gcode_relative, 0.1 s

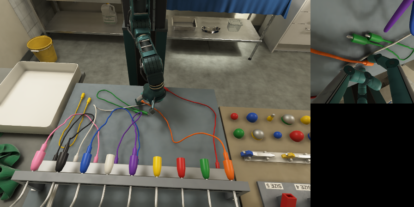R 263 19 871, -23 -38 -90, -47 -76 44, 35, tips 0 30 106, 21 12 153, -20 12 152. Base. Camera 780 67 1526, -61 0 -79, -3 100 3

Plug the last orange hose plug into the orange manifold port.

G91 G1 X0.7 Y-2.1 Z-0.1 A0.0 B0.0 C-0.5 S35.0
